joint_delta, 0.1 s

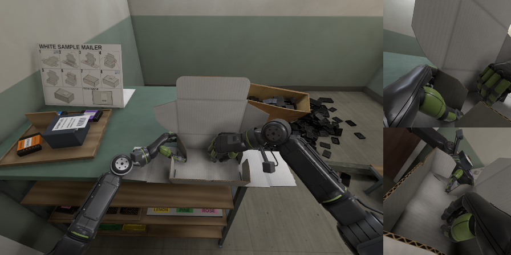R joints 38 33 -34 101 77 -72 -46, 477 -85 870, 18 17 -97, 11 97 19, 8, tips 13 35 124, 21 58 126, 4 58 125, -13 59 122, -28 60 109. L joints 16 19 -17 96 82 -39 -3, 519 39 879, 9 -89 -45, -91 11 -41, 80, tips 21 -2 126, 21 -99 125, 4 -95 125, -12 -92 122, -27 -90 109. Torso joints 382. Base. Head 1 42. Camera 102 2 1358, 74 2 -67, 2 -100 0

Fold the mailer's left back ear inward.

R486496495486501509485510t508490502i500501499m500500500l500500500 L496496498493504502485504t494504499i500502501m500499500r500500500l499497499 B500500500
